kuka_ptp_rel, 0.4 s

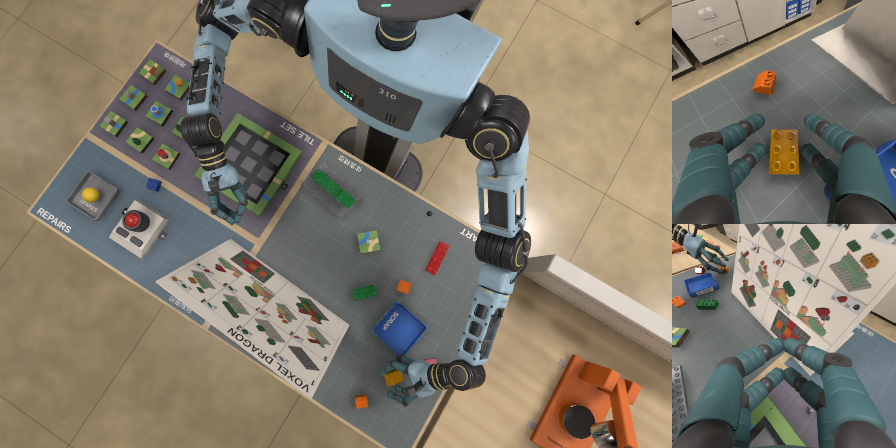R joints -12 50 -6 128 63 -47 70, 453 -171 166, 55 59 -59, 73 -68 0, 0, tips 19 -7 130, 19 6 131, -19 6 130, -19 -7 130. L joints 29 39 -16 49 87 -56 17, 602 393 33, 56 -46 -69, -64 -77 0, 40, tips 19 28 132, 19 -28 131, -19 -28 131, -19 28 131. Torso joints 781. Base. Camera 457 138 1115, -12 -9 -99, -53 85 -1

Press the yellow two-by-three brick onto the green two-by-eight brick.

R: GRIP(0.4)
L: GRIP(29.0)
L: SET_thumb({thumb_x 0.0, thumb_y -7.6, thumb_z -1.1})
L: SET_index({index_x 0.0, index_y 6.1, index_z -0.1})
L: SET_middle({middle_x 0.0, middle_y 6.7, middle_z 0.5})
L: SET_ring({ring_x 0.0, ring_y -7.2, ring_z 0.5})
